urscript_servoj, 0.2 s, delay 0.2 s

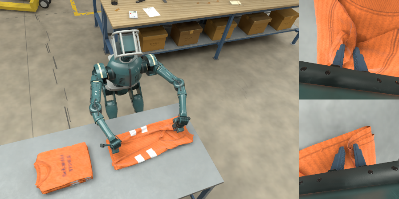R joints 82 21 -89 37 -86 108 -73, 545 -261 826, -44 0 -90, -90 1 44, 22. L joints 94 23 -114 48 -65 94 -69, 552 245 839, -33 0 -94, 94 -1 -33, 22. Torso joints 312. Base. Camera 1394 -455 2407, -57 30 -76, 37 93 9
servoj([1.4372, 0.3694, -1.5497, 0.6390, -1.4946, 1.8906, -1.2777]) # right
rq_move(204) # right
servoj([1.6434, 0.4098, -1.9878, 0.8415, -1.1343, 1.6446, -1.2086]) # left
rq_move(204) # left
set_torso([0.312])
set_base([0.000, 0.000, 0.0000])

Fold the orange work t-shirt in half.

servoj([1.5208, 0.4470, -1.5302, 0.8319, -1.5290, 1.8238, -1.2982]) # right
rq_move(153) # right
servoj([1.7272, 0.4270, -1.9717, 0.8841, -1.1835, 1.5986, -1.3190]) # left
rq_move(153) # left
set_torso([0.313])
set_base([0.000, 0.000, 0.0002])
